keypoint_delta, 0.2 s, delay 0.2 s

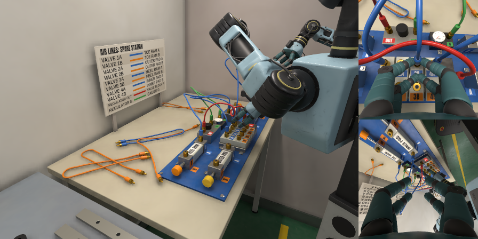R 466 206 1036, -60 76 -24, 36 0 -93, 26, tips 18 -21 131, 19 21 131, -19 21 131, -19 -21 131. L 253 405 884, -54 76 35, 51 -4 86, 6, tips 18 10 130, 19 -13 130, -19 -4 130, -19 5 130. Base. Camera 495, -1 40 92, 100 2 0

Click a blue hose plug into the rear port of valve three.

R500500501498501503501500495m500499500r500500500 L499512500498502495504501506t500470480i500545461m500540462r500460463 B500500500
